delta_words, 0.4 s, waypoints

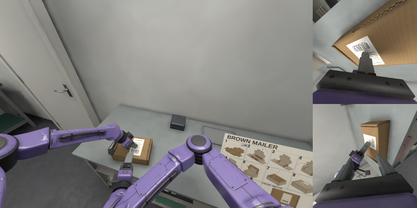R -125 517 223, -8 48 87, -8 87 -49, 70. L -138 620 374, 44 89 15, -60 16 79, 0. Base. Camera 713, 0 60 80, 100 0 0

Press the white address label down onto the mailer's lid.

R right 0 L left 4 up 1 near 32 tipaway 0 open 1 B500500500
